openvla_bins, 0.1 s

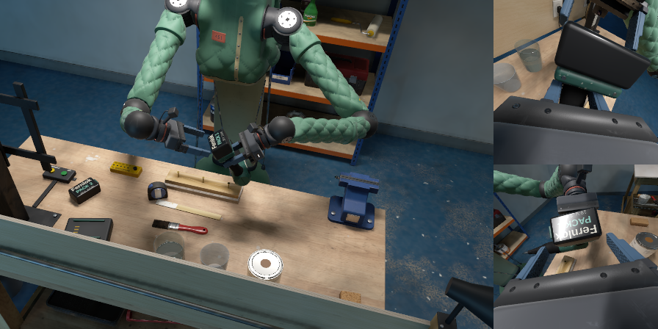R -140 -68 1379, 88 24 42, 22 56 -79, 110. L -71 -19 1418, -89 45 12, -25 -67 70, 43. Camera 1217, 6 -73 -68

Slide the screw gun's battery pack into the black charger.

134 130 130 128 128 128 255 129 128 128 128 128 128 78
